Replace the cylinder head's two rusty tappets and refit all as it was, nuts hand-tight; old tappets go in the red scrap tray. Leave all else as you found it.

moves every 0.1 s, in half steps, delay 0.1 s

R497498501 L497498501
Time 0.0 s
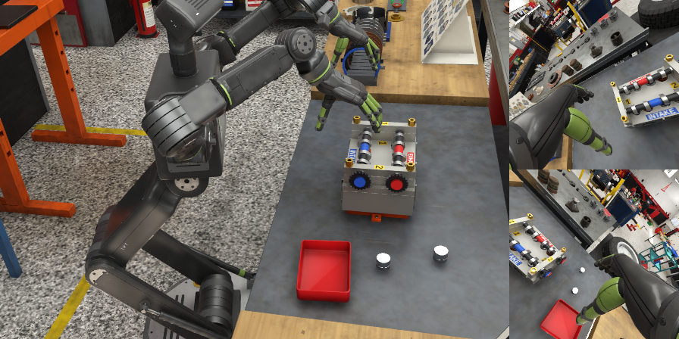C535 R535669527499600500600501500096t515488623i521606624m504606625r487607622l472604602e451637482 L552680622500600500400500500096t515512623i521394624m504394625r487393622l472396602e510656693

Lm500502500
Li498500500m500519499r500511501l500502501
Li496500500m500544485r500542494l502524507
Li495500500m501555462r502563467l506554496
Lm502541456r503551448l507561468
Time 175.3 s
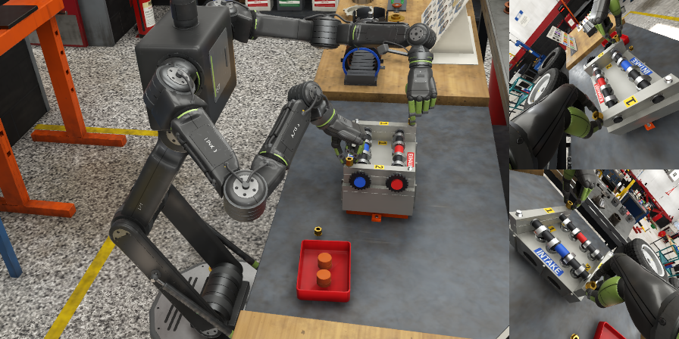C535 R542716563501600500599499490005t516533624i516561626m506545563r490543556l478542551e480693503 L591715608499600495529505596005t517466624i516439626m506455563r490457556l478458551e538675670

R497494501500530500500t499499500i499503500 L497496501502530501500t500502500i500498500
R499496502499484502500t500497500i499504500 L496496500504486500500t500504500i500497500
R499498502499456504500t500494500i499506500m500500502r500499502l500500501 L495496502505456498500t499506499i499494499m500500502r500501502l500501501e495522569
R497498501500446504500t500493500i500504500m500498504r500496504l500499503 L495496502504446500500t499506500m500502506r500502504l501503503
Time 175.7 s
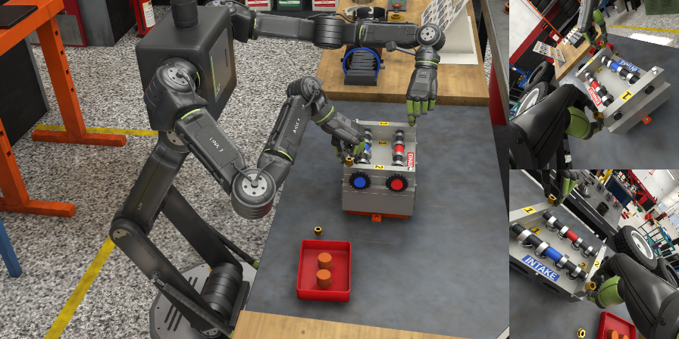C535 R542716563500600499600500491010t515530625i515566626m506545564r490543556l478542551e480693503 L592715608500600498527502596011t516470624i515435626m506455564r490458557l478458551e538674670

R497498501501442503500t500496500m500499503r500499505l501497504 L496498500504442500500t499504500m500501504l500502505
R498500499502428501500m500498505r500499503l501498505 L496500499503428499500i500499500m500502505r500503504l500501503
R498500499502416501500m500498504r500500502l500499502 L496498499500414500500m500502504r500501505l500500502
R498498499500410500500m500499504r500501504l500500502e483472476 L496496500499410502500i500501500l501500502
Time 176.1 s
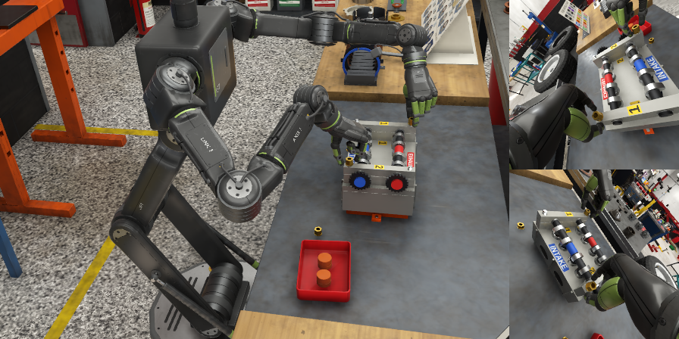C535 R541716563499600500591501542014t515526625i515568626m506542570r490541561l478539556e474689496 L591715608500600500475500597015t516474624i515431625m506458570r490461562l478461556e535677685

R498496499501410498500i500499500r500501504l500500502 L496498500499410502500m500500502r500499503e486524525
R498498499503412499500m500501502 L496498499498412499500m500499502l500500502e485554494
R498500499502404501500r500499501l501500502 L498498499500404500500r500500501l500500502e487564467
R500498500500396500500t500502500i500498500m500501503r500499502l501500502 L500496500500396500500m500499503l500500502
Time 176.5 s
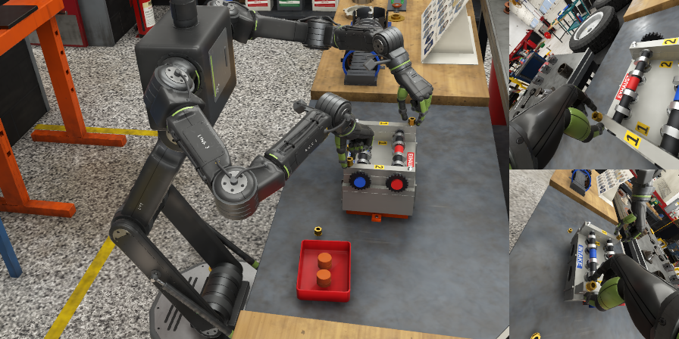C535 R541716563499600500544500590014t515526625i515568626m506542572r490541565l478539558e476685496 L591715608500600500420500560015t515474624i515432625m507458572r490460565l479461558e532686685

R499498502500390500500t500506500i500494500 L500498500500388500500t499496500i500504500
R499496504502384501500l500500501 L497498501500382500500
R497496503503398499500t500503500i500497500 L497498501502398501500t500496500i500504500
R497498501501426498500t501513496i502486495m500500498r500500498l500500499 L497498501502426501500t500496500i500504500
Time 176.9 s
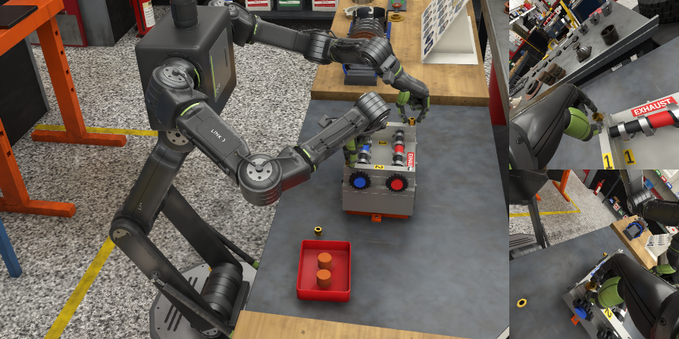C535 R542716563500600501467499594007t515531625i515563626m507543575r490541566l479539560e490684507 L591715607501600499401500485009t515471624i515436625m507457575r490460566l479461559e534689671

R497498501498490499500t502523492i504476491m500500497r500500497l500500497 L496498500502488501500i500504500
R497498501498562499500i504478491m500500497l501500497 L496496500502560501500t501495499i501506499m500500499
R496498500498606499500t503524490i505475489m500500497r500500497 L496498505502604501500t502478492i504522491m500500497r500499498l500500498
R496498499500616500500t503523491i504476490m500500497r500500497l501501497 L496498505500616500500t504467485i507532484r500500497
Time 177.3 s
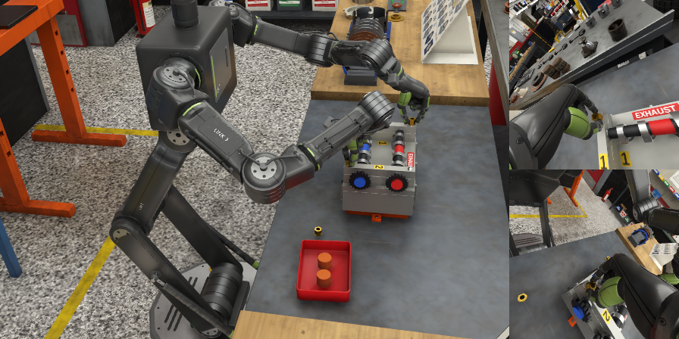C535 R542716563500600500495500600002t514534624i516560625m507543571r491541563l479539557e485685502 L591715607500600500401500512004t516467624i516439625m507457573r490460565l479461559e533689677

R498498499500614500500t504519493i503480492m500500497 L499498504500614500500t503471487i506529485m500500497l501500497e494484560
R498498499500604500500t504516494i503482493m500500497r499500497l500500498 L499496502498604499500t502472488i506530486m500500497r500500497e502474539
R498498499501598498500t503513496i502485495m500500497r499500497l500500498 L499496502498598499500t502474489i506528487m500500497r500500497l501499498
R497498501499598497500t502510497i502488496m500500497l500500498e483514495 L499496504498596499500t501476490i505526489m500500497r500500497l500500498
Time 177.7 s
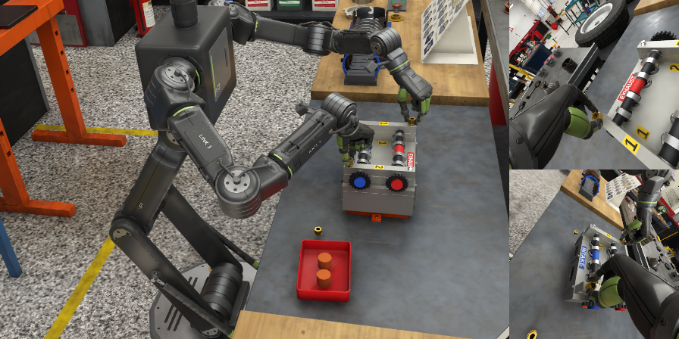C535 R542716563499600500566501575003t515534624i515561625m507544567r490540560l479540554e474686495 L591715607500600500438500579003t516466624i516440625m507457570r491460561l479460556e533685686

R497498501499598497500t502509498i502490497m500500497r500501497l500501498 L501496503498596499500t501480492i504522491m500500497r500500497l500500498
R497498501501596498500t502507498i502491497m500500497 L501498503500596500500t500484494i503518493m500500497l500500498
R497498501500592500500t502506498i501492498m500501498l500501499 L501498503500592500500t499488496i502514495m500500497r500499497l500499498
R497498501498588499500t501504499i500494499r500501499 L501496503499590502500t499492498i502510497
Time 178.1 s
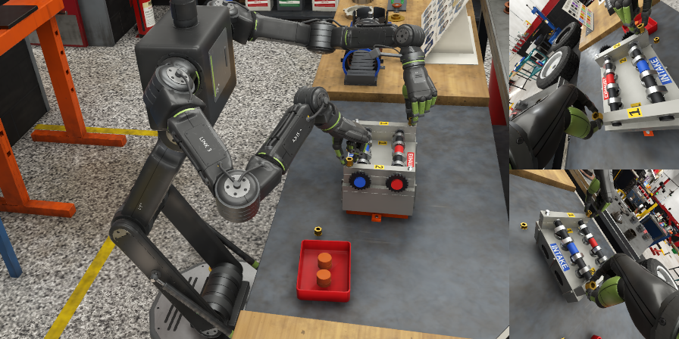C535 R541716563499600500599501514004t515534624i516562625m507544564r490541557l479541552e477690499 L591715607500600501503499600003t516466624i515439625m507456566r491460558l479460553e536680676

R499498502498574499500t500502500i500497500 L501496503497576501500t500496499i501505499m499500500r499500500
R499498502500554500500t499500500i500500499m500499501r500500501l500499501 L499498502498558499500t500501500i500500499m500500502r500501502l500501501
R497498501500512500500t500498500i500503500r500499501 L497498501500516500500t499502500i499498500
R497498501498468499500t500496500i500505500 L497496501500470500500t499505500i499497500
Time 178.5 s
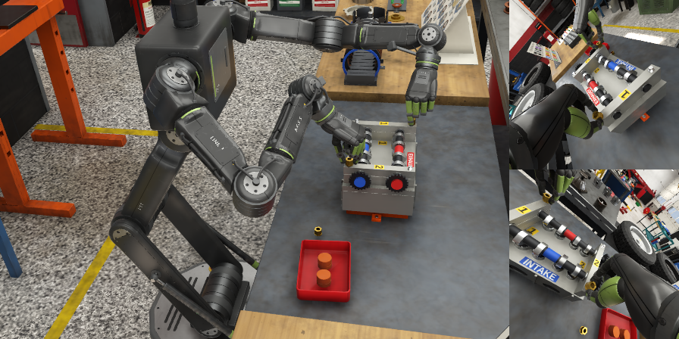C535 R542716563499600501598501478006t514532624i516563625m507544564r490541558l478540552e483693505 L591715607500600500540500592006t517468624i515437625m507456567r491460559l479460553e539673662

R497496501498446499500t501494500i500506500m500500504r500500502l500500502 L495496502500446500500t499506500i500495500m500500502r500500502l500500502
R497496503500438500500i499503500m500500505r500500504l500500503 L494496504498438499500t499505500i500496500m499499503r500500504l500500504
R497498501502424501500m499500506r500499503 L495498502500424500500m499499504r500500503e482530573
R498500499502410501500t500499500m499500506r500500502e468462462 L496498500500410500500l501500504
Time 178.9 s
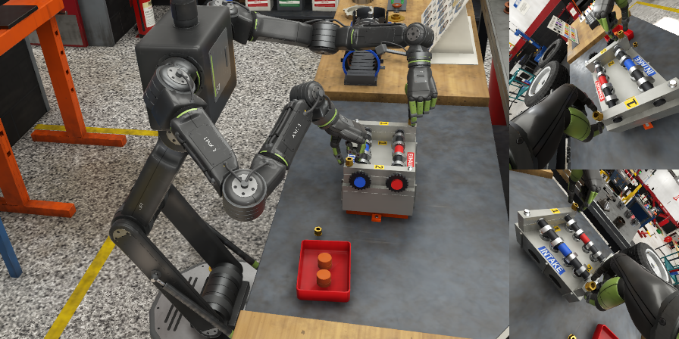C535 R541716563499600500597501524014t515526624i515568626m507543569r490541561l478540555e476690498 L591715608500600500494500600014t516473624i515433625m506456570r491460562l478461557e536681678

R499498497500402500500r500500502l500500502 L495498496500404500500m500500502r500500502l500500502e477540543
R499496497503400499500r500500502 L495498496498402499500m500500502e473566502
R500496500503400499500m500501502r500500502 L498496499498400499500m500500502l500500501e479560481
R502496501503398499500r500500502l501500502 L499496502500396500500m500500502r499500502
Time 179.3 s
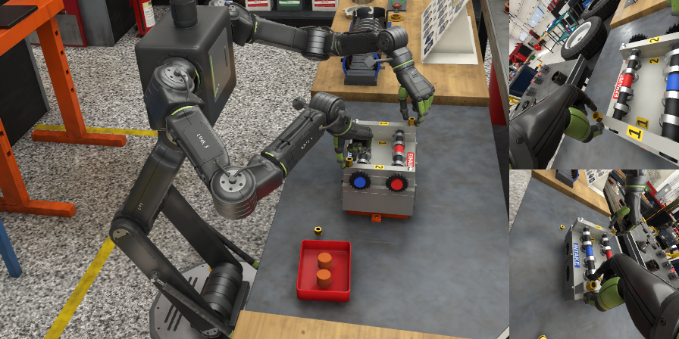C535 R541716563500600500556500583014t515526624i515568626m506543573r490540563l478540557e474684494 L591715608501600500429500571015t516474624i515432625m506456573r491461564l478461559e531692682

R499498502500396500500t500504500i500495500r500500503l501499503 L497498501499394502500t500498501i500503500r499499502
R499496502500390500500t500505500i501493500 L498498499500390500500t499497501i500505500
R499498504502386501500t500505500 L498498499500386500500t499496500i500505500
R497498503502404501500t500502500i501495499 L498496499502404501500t499495500i500505500
